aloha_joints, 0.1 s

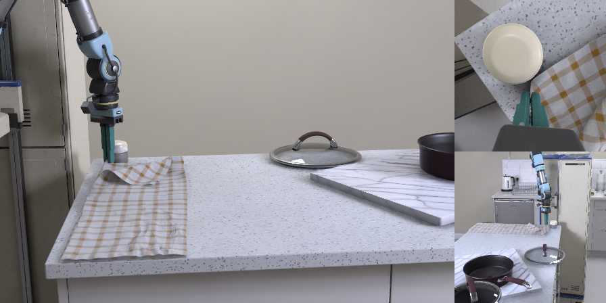R joints 10 28 27 137 -35 21 -13, 502 -47 32, 0 0 -100, 87 -50 0, 2. Torso joints 736. Camera 839 -1785 477, -1 97 -24, 100 1 -1
[0.178, 0.484, 0.472, 2.396, -0.613, 0.368, -0.224, 0.02, 0.736]

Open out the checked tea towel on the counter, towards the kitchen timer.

[0.173, 0.490, 0.468, 2.397, -0.621, 0.362, -0.223, 0.05, 0.736]
